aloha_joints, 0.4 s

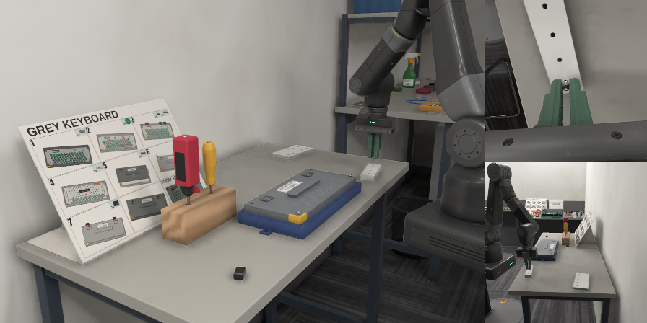R joints 7 30 109 0 42 67, 422 -109 57, 0 0 -100, 96 27 0, 7. Torso joints 424. Base. Camera -374 1085 448, 74 -61 -28, -64 -77 -2
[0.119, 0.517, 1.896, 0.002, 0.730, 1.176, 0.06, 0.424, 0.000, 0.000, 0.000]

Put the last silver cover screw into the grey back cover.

[-0.108, 0.428, 1.929, 0.003, 0.786, 1.401, 0.04, 0.424, 0.000, 0.000, 0.000]
